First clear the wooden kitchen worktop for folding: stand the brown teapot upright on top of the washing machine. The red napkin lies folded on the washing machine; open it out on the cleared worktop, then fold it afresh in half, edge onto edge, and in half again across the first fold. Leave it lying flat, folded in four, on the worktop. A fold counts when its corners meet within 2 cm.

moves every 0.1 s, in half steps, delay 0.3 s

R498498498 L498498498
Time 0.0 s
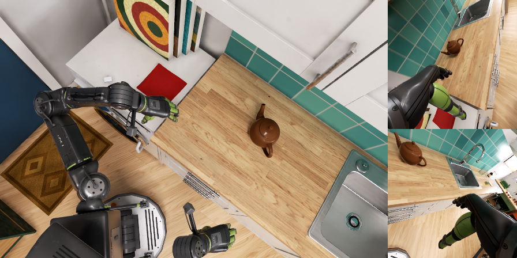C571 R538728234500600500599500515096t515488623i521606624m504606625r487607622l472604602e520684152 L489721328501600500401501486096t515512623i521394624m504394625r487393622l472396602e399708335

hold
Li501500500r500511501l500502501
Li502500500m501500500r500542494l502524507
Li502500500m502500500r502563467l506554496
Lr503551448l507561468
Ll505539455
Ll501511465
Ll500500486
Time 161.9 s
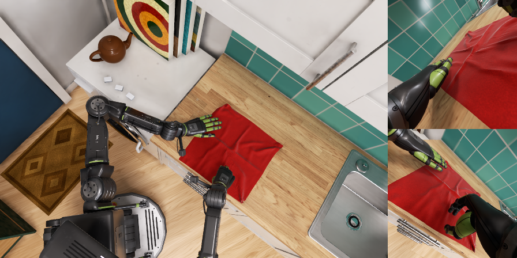C571 R551776286502600502552497585032t515523624i523570626m507570625r490540566l479540559e525734188 L537790338529595510410531468030t555396574i527356597m504347602r482355598l460377585e426744345

R476516514500494500500 L488516522
R486508506 L492508512
R494502500
hold
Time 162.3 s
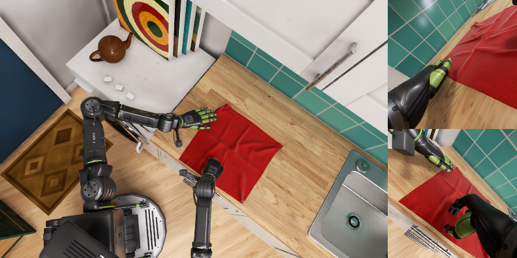C571 R541781294501600502546497589032t515523624i523570626m507570625r490540566l479540559e522737194 L533795348529595510411531467030t555396574i527356597m504347602r482355598l460377585e421746344

hold
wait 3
L498494496
hold
hold
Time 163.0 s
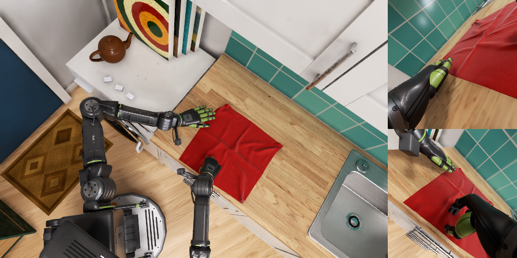C571 R539783295501600502545497589032t515523624i523570626m507570625r490540566l479540559e522738195 L532796350529595511411531467030t555396574i527356597m504347602r482355598l460377585e420746344

L500498498
R498498498
R498502498 L498502498502500502500
R498508498 L498508500504500502500
R498514498 L498516502506500502500
R498518498 L498520502506500502500
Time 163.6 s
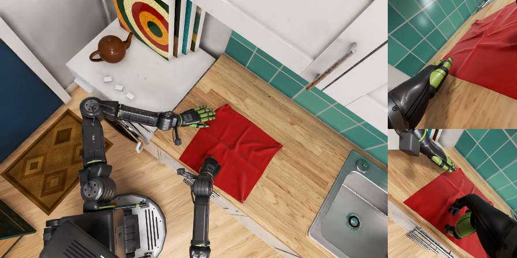C571 R539783295501600502545497589032t515523624i523570626m507570625r490540566l479540559e522738195 L532796349529595511411531467030t555396574i527356597m504347602r482355598l460377585e421746344

R498518498 L500518504506500502500
R498514498 L502514508506500502500
L510508516
R498508496 L516502522502500500500
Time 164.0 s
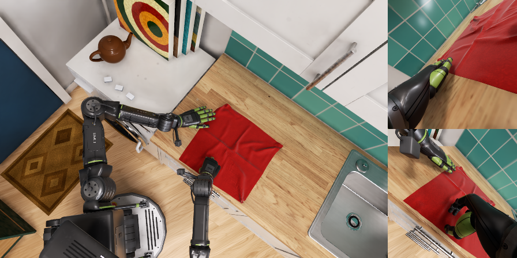C571 R539786295501600502545497589032t515523624i523570626m507570625r490540566l479540559e522739195 L532799350528595514410531468030t555396574i527356597m504347602r482355598l460377585e422745344

Rt501500500 L520502526
L520500526m500501501
L520500526i500501501
L522500524i500502501
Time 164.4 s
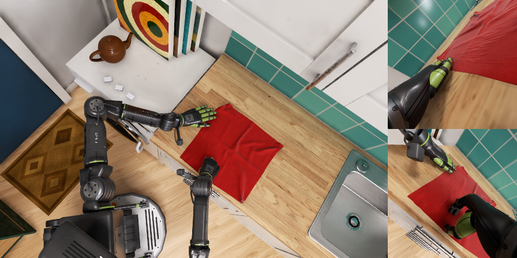C571 R539787295501600503545497589031t514524624i523570626m507570625r490540566l479540559e522740196 L534801354527595517410531469031t555396574i527356596m504346601r482355598l460377585e425744345

L522500526m499502502
Rt501499501 L522498526
L520500526i499501501
L518500526
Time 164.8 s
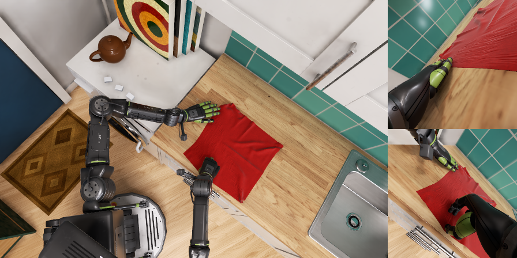C571 R539787295501600502545498589031t515524624i523570626m507570625r490540566l479540559e522740196 L539802360528595517410532469031t555396574i527356596m505346601r482355598l460377585e430743346

L514500526
L510500530i499501502
Rt501498501 L508500532m498502502
L508498532m499501502
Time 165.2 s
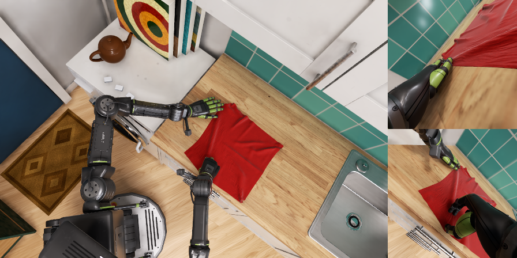C571 R539787295501600502545498589030t515525624i523570626m507570625r490540566l479540559e522740196 L544801366528595517410532469030t555396574i527357596m505346601r482355598l460377585e435742346

Rt501497501 L508498530m499501502
L506496528i499501501m500501501
Rt502497501 L498486524m500500501
L488470516
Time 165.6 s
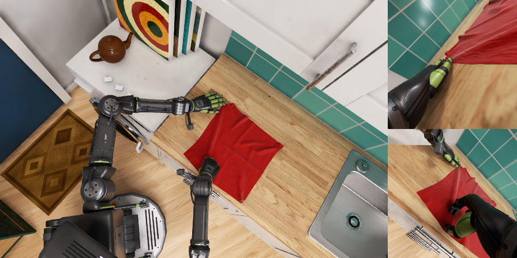C571 R539787295501600502545498589030t515525625i523570626m507570625r490540566l479540559e522740196 L546801373527595517410532469030t555396574i527357597m504347602r482355598l460377585e439741346

L476454500500500502500i500499500
L466442482498500502500i501499499m500500499
Rt501497500 L456438460496500502500
Rt501497500 L448438444496500502500
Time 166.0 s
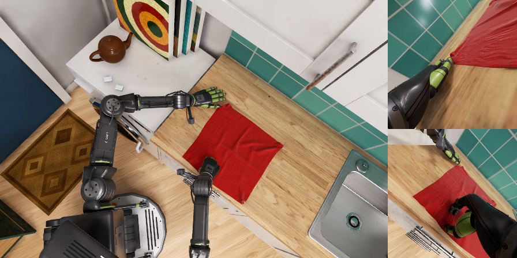C571 R539787295501600502545498589031t515524625i523570626m507570625r490540566l479540559e522740196 L546799379527595517410531469029t555396574i526358598m504347603r482355598l460377585e440741346

L446438436496500504500
L450440436494500504500
L460450448
L470464464496500502500
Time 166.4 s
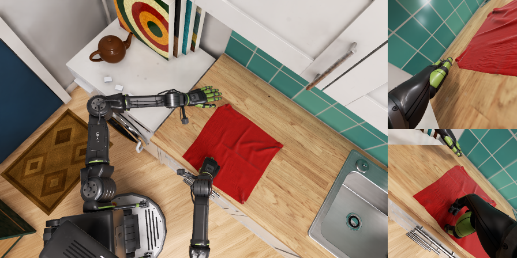C571 R539787295501600502545498589031t515524624i523570626m507570625r490540566l479540559e522740196 L537786371526595515410529468030t555396574i527357597m504347602r482355598l460377585e427743345

L484482480
hold
L500498498
Rt501496501
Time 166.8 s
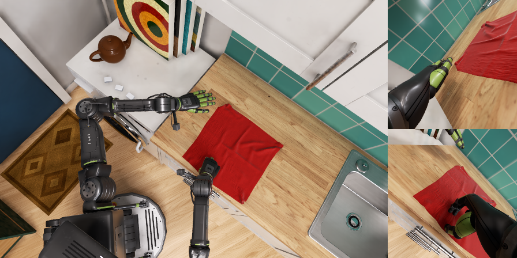C571 R539787295501600502545498589031t515524624i523570626m507570625r490540566l479540559e522740196 L527776361524596513409527467030t555396574i527357597m504347602r482355598l460377585e418747344

hold
hold
R502496494 L502504476
R508482490 L506510452500500498500
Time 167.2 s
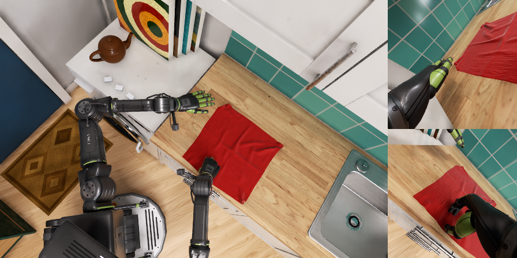C571 R539787295501600502545498589031t515524624i523570626m507570625r490540566l479540559e522740196 L526775360523596512409526467030t555396574i527357597m504347602r482355598l460377585e417747343

R514460486 L509518430500500496500
R518444482t499502500 L513522412500500496500
R528446470502504498500e508468480 L513528412500500496500
R540456456502508498500t499503499e512466468 L513532422e524496504
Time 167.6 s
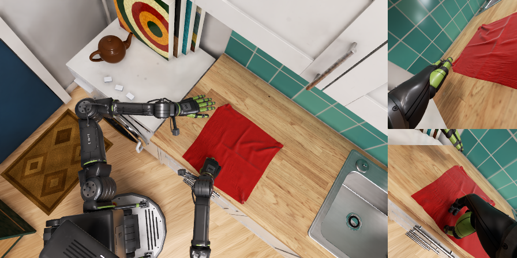C571 R540785294501600502545498589034t516521625i523570626m507570625r490540566l479540559e522739195 L527777354524596512409527467030t555396574i527357597m504347602r482355598l460377585e417747343

R552466442502512500500e516474456 L515538434500500498500
R561476432502514500500 L518540444
R565478425502514498500 L516540448
R563478426502516498500 L516538450
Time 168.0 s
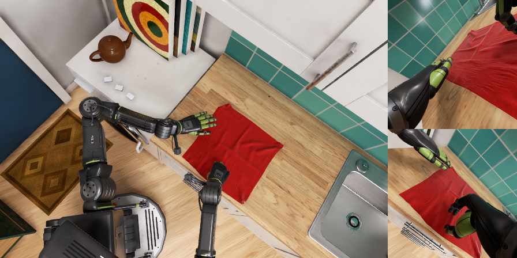C571 R548774287502600503549496587032t515523625i523570626m507570625r490540566l479540559e524732189 L531784335527596512410529467030t555396574i527357597m504347602r482355598l460377585e421745344

R559480428502516498500 L512536462
R555486430502514498500 L506534474
R549494432502514498500 L502530484
R547498432504514498500 L500524492
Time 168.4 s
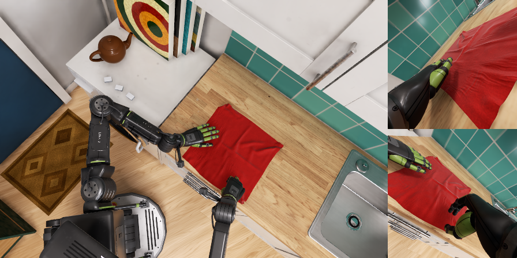C571 R563770271503600505559494581031t515524624i523570626m507570625r490540566l479540559e528730176 L535794325527596512410529467030t555396574i527357597m504347602r482355598l460377585e430743346

R543500434504514498500 L500518496
R540498440502514496500 L496510498
R530498452502512496500 L484504508m501500501
R522498464502510498500 L468502522
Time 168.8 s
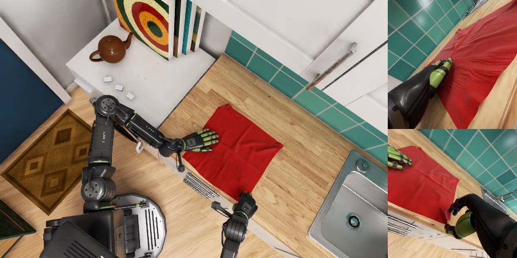C571 R574769257505600507567491574031t515524624i523570626m507570625r490540566l479540559e530730164 L535801322527596511410529467030t555396574i527357597m504347602r482355598l460377585e435742346

R512498474502506500500 L454500532m500502503
R508498482500504498500 L444500540
R508498484500504498500 L440500542500500502500m500503503e416524483
R508496484 L438500542i499501502m500503504e416528477
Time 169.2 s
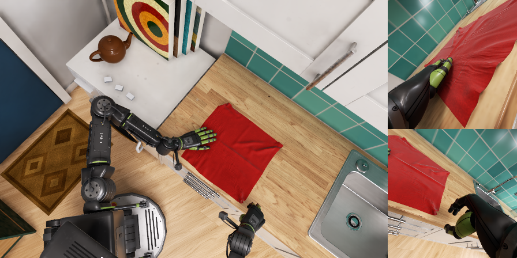C571 R581769247508599508573489567031t515524624i523570626m507570625r490540566l479540559e531730156 L531801325527595512410530467031t555396574i527356596m505345600r482355597l460377585e431743346

R508498484502504500500 L440500542m499504504
R508498482502504498500 L440500542i499502502
R506498482 L440500542
R506498484500502500500 L438500544m499504504
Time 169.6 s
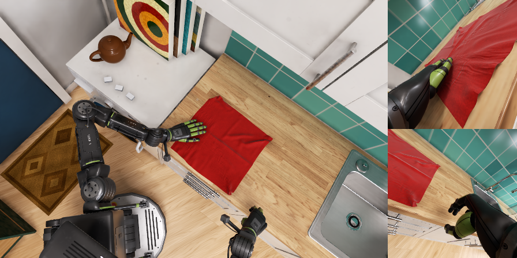C571 R583769244509599508574488566031t515524624i523570626m507570625r490540566l479540559e530730154 L519801335528595512410530468031t555396574i527355596m505345600r482355597l460377585e413748342

R506498484500504500500 L438502546
R508498484502504498500 L440502544m500504504
R508498484502504498500 L440500542i500501501
R508500484 L440500542m499504505e466466476
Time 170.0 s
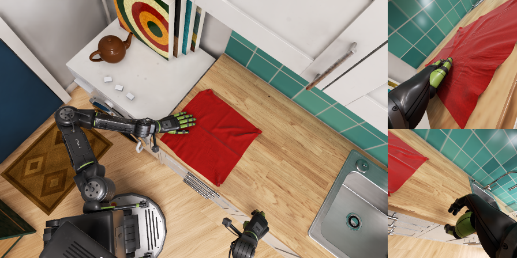C571 R585769241510599508576487564031t515524624i523570626m507570625r490540566l479540559e530731151 L506801344528595512410530468030t555396574i527357597m504346601r482355598l460377585e397749335

R506498486500502500500 L452500536m499504505e474470482
R504498490 L466500526
L482500514
L492500504
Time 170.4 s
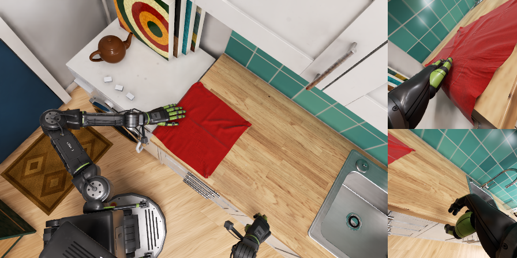C571 R587769237511599509577486562031t515524624i523570626m507570625r490540566l479540559e530731149 L494801354528595512410530468030t555396574i527357597m505346601r482355598l460377585e387743329

Li500499500
Lm499504505
hold
Li500500499
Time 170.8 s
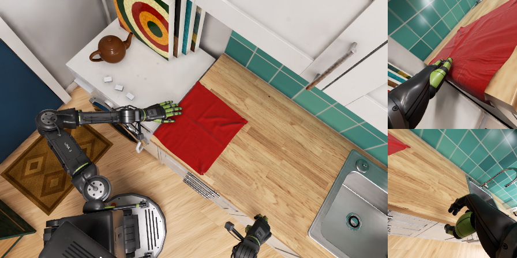C571 R587769237511599509578486561031t515524624i523570626m507570625r490540566l479540559e530731148 L491801357528595512410530468030t555396574i527357597m504346602r482355598l460377585e385740327

Li500499498
Li500500499
hold
L506502494i500501501
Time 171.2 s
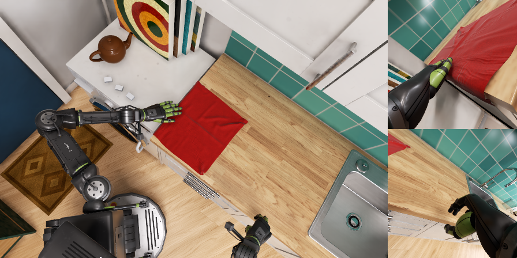C571 R587769237511599509578486561031t515524624i523570626m507570625r490540566l479540559e530731148 L491801357528595512410530467030t555396574i527356597m504346602r482355598l460377585e385740327

L512502490m499505505
L518502484m500505505
L524502480m502505505
L526502480
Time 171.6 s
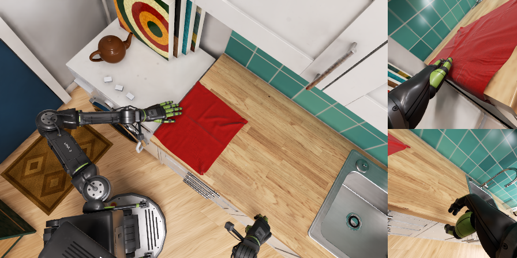C571 R587769237511599509578486561031t515524624i523570626m507570625r490540566l479540559e530731148 L492801356528595512411531467030t555396574i527357596m503346602r482355598l460377585e385740327

L526502478
L526502478m503505505
L526502478
L522502482
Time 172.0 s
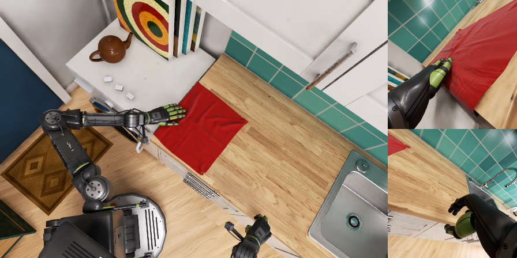C571 R587769237511599509578486562031t515524624i523570626m507570625r490540566l479540559e530731148 L497801353528595512411531467030t555396574i527357597m503347602r482355598l460377585e387744329

L516502486
hold
Lm502505505
hold
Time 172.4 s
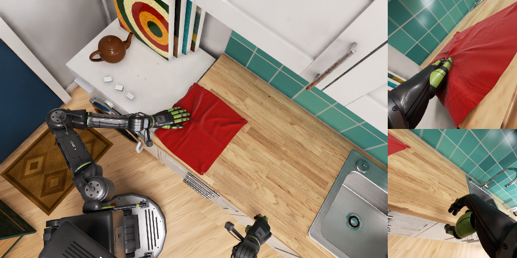C571 R587769237511599509578486561031t515524624i523570626m507570625r490540566l479540559e530731148 L502801349528595512411531467030t555396574i527357597m504347602r482355598l460377585e391747331

Lm502505506
hold
Lm502505506
hold
R498498500 L502498496
R486498514 L502482496
R470498532500498500500 L504464498
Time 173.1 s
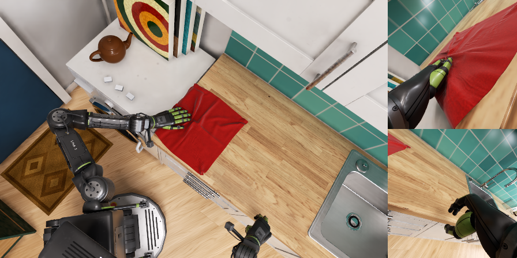C571 R587769237511599509578486561031t515524624i523570626m507570625r490540566l479540559e530731148 L502801349528595512411531467030t555396574i527357597m505346602r482355598l460377585e392748332

R452500552498494502500 L516450500500502502500m500500501
R439504568496492504500 L536448502500506500500m499496496e530490520
R435508579496490502500 L564468506500510500500m498496496e556498534
R435512583498490502500 L588488507500512500500m499499499
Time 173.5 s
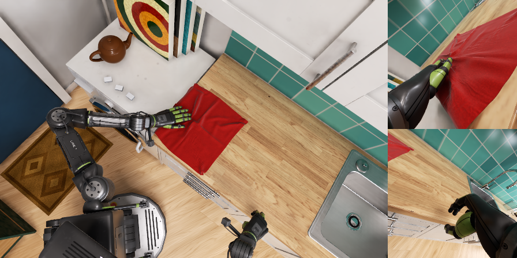C571 R583769242510599509577487562031t515524624i523570626m507570625r490540566l479540559e530730150 L503796349527596512410530467027t555396574i527357597m506351607r482355598l460377585e392746332

R437514582498492504500 L600496509500514500500m499500499
R439516582496492504500 L600500509500514500500m500500499
R437514582496490504500 L598500507500512500500m500499498
R435512581498490504500 L596498507502512498500
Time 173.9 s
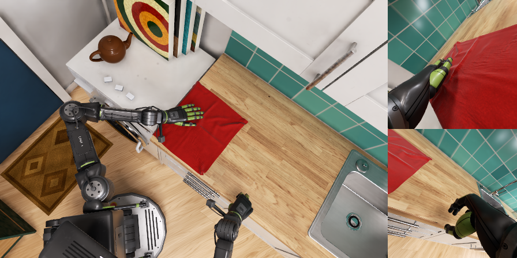C571 R568772260507599507572490568031t515524624i523570626m507570625r490540566l479540559e530730162 L519791350528596509408529474029t555396574i527357597m505348604r482355598l460377585e404744339

R435512581498492502500 L598498509502514498500
R437514578498492502500 L596498509500514498500m500499499
R445516568498492502500 L580504507500510498500
R454520552498494502500 L562510506502508498500
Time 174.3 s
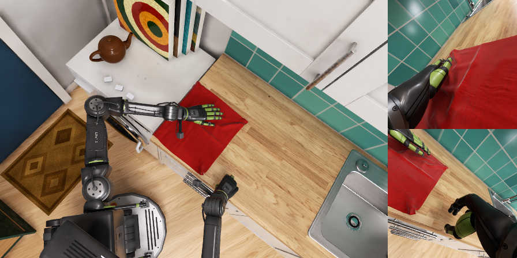C571 R555775278504600504568495573031t515524624i523570626m507570625r490540566l479540559e528730179 L541792352528596506406529484029t555396574i527357597m505347603r482355598l460377585e426743345

R468524530 L536518502
R480526512 L518524500e526500498
R486528506 L508528500e520498498
R486526506 L508526500
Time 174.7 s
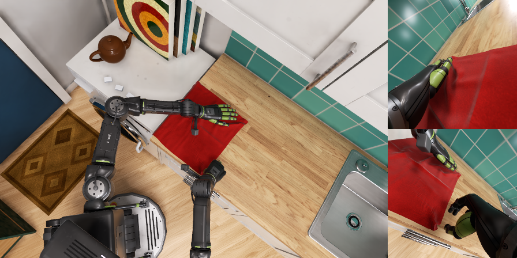C571 R543780293502600502564498577031t515524624i523570626m507570625r490540566l479540559e522732194 L558794354529596504405529492030t555396574i527357597m505346602r482355598l460377585e445743345

R490522504 L506522498
R496514500 L506514496
R508504490 L512506490
R520504482 L520502482m500502502
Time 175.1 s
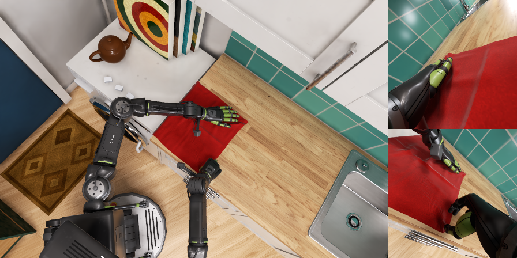C571 R541787295502600502564497577031t515524624i523570626m507570625r490540566l479540559e521735197 L561800354529596504405529491030t555396574i527357597m505346602r482355598l460377585e449743345

R530504478 L530502476
R536504474t499499501 L532502476m500502503
R536504472t499498501 L532500474i500500501m500503503
R534504472 L532500474m500503504
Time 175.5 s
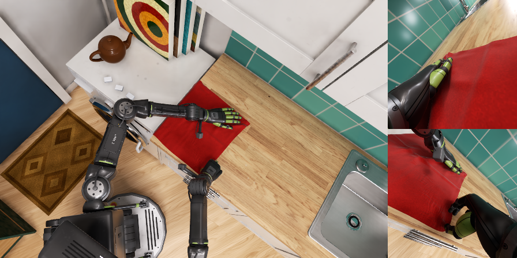C571 R543787293502600502564497577030t516525624i523570626m507570625r490540566l479540559e521736196 L564801352530595504405530491031t555396574i527356596m504345600r482355598l460377585e453744344

R534506474 L532502474
R534506472t498497501 L532502474m501503504
R534506472 L532500474i500501501m501504505
R534506474t497497500 L530502476
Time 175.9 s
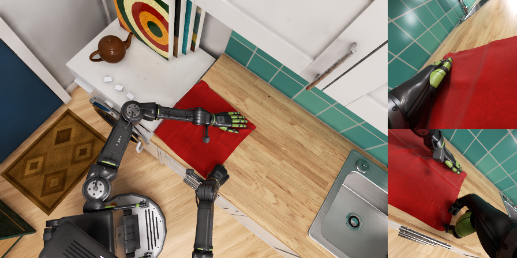C571 R550787288502600502564497577030t517525624i523570626m507570625r490540566l479540559e524736192 L572801347530595504405530491031t555396574i527356596m504345600r482355597l460377585e460745342

R530506476 L524502480m501505505
R520506482t496498500 L516502484
R510506488t497498500 L506502490
Rt497498500 Li501501500
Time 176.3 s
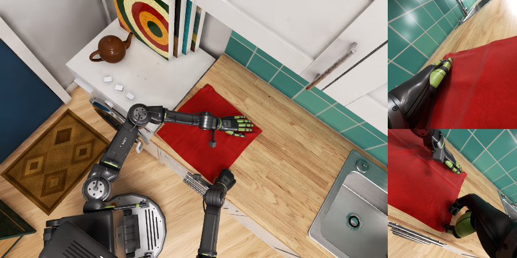C571 R557787284501600502564497577031t516524625i523570626m507570625r490540566l479540559e525737188 L579801342530595504405531491031t555396574i527356597m504345601r482355598l460377585e467745340

Lm502505505
hold
Lm502505506
R504506494 L498502496m501505506
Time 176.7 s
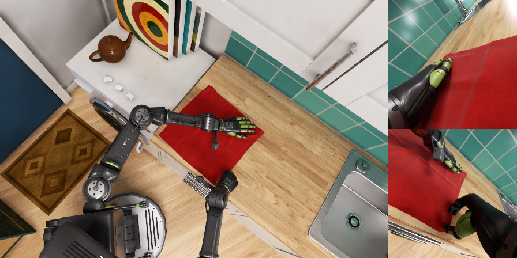C571 R559787282502600502564497577032t515523624i523570626m507570625r490540566l479540559e526737187 L581801341530595504405531491030t555396574i527357597m504346601r482355598l460377585e469746339

R514506486500498500500 L508502488
R524506476 L518502480i499500500
R540506466500498500500 L530504470500498504500
R552506458500496498500t499499501 L540504464500496504500e546498476
R556506454 L544504460m501505506e548500472
